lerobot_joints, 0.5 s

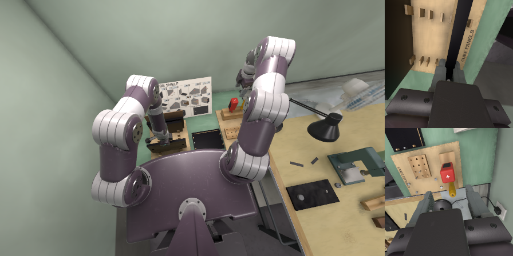R joints 25 49 14 73 0 42 -115, 507 -397 1139, 1 0 -100, 100 0 1, 66. L joints -20 52 39 99 0 -11 -70, 315 95 959, 0 0 -100, -100 0 0, 16. Torso joints 972. Base. Camera 3 -13 1825, 41 -7 -91, -18 -98 0
{"right_j1.pos": 25.1, "right_j2.pos": 49.3, "right_j3.pos": 14.4, "right_j4.pos": 73.3, "right_j5.pos": 0.2, "right_j6.pos": 42.4, "right_j7.pos": -115.1, "right_grip.pos": 70, "left_j1.pos": -20.2, "left_j2.pos": 51.9, "left_j3.pos": 39.0, "left_j4.pos": 99.4, "left_j5.pos": 0.1, "left_j6.pos": -10.6, "left_j7.pos": -70.0, "left_grip.pos": 17, "t1.pos": 971.7, "forward.pos": 0.0, "left.pos": 0.0, "turn_left.pos": 0.0}

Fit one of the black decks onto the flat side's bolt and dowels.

{"right_j1.pos": 25.1, "right_j2.pos": 49.1, "right_j3.pos": 14.5, "right_j4.pos": 73.5, "right_j5.pos": 0.2, "right_j6.pos": 42.3, "right_j7.pos": -115.2, "right_grip.pos": 70, "left_j1.pos": -20.3, "left_j2.pos": 46.5, "left_j3.pos": 38.7, "left_j4.pos": 103.8, "left_j5.pos": 0.3, "left_j6.pos": -9.3, "left_j7.pos": -70.1, "left_grip.pos": 0, "t1.pos": 972.0, "forward.pos": 0.2, "left.pos": 0.1, "turn_left.pos": 0.0}
